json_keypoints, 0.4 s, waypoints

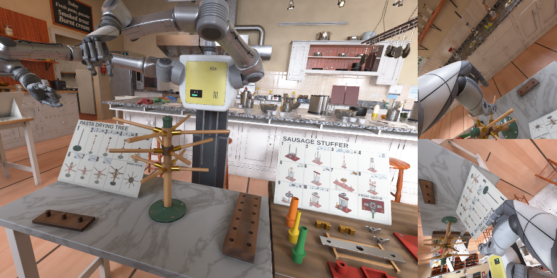R 488 -551 380, 6 99 -14, -50 -9 -86, 33, tips 13 17 134, 16 85 136, 7 47 80, -11 44 72. L 567 -244 491, 0 14 -99, -100 2 0, 31, tips 13 -18 134, 16 -84 136, 7 -47 80, -11 -43 71. Base. Camera 1145 251 471, -94 -20 -27, -23 97 6
{"right": {"points": [480.0, -669.6, 396.3, 500.9, -548.6, 402.7, 474.2, -553.2, 357.2], "thumb": [13.0, 16.8, 133.9], "index": [16.2, 84.8, 135.7], "middle": [7.0, 47.1, 79.8], "ring": [-10.7, 43.6, 71.6]}, "left": {"points": [566.9, -261.2, 609.4, 541.7, -243.6, 490.7, 592.7, -244.4, 490.7], "thumb": [13.3, -18.1, 134.0], "index": [16.4, -83.8, 135.8], "middle": [7.1, -46.9, 79.8], "ring": [-10.6, -43.3, 71.3]}, "base": [0.0, 0.0, 0.000]}

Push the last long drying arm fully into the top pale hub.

{"done": true}
